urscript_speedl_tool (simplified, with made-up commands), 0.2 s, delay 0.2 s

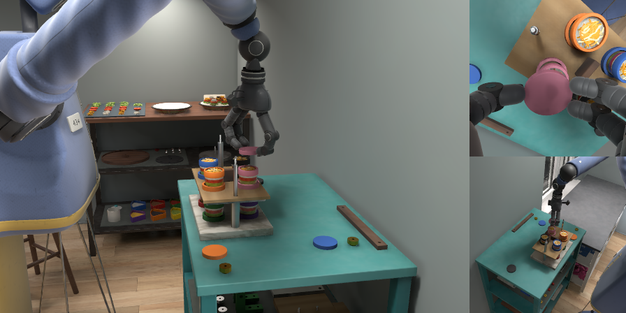R 40 320 1181, -3 100 5, -68 -6 73, 49, tips 0 -37 162, 15 33 161, -15 35 161. Base. Camera 530, 0 27 96, 100 0 0

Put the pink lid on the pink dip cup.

speedl(in_tool([0.000, 0.000, 0.000, -0.02, -0.01, 0.00]), a=5)
rq_move(198)
set_thumb([0.000, 0.000, 0.000])
set_index([0.000, 0.000, 0.000])
set_middle([0.000, 0.000, 0.000])
set_base([0.000, 0.000, 0.00])
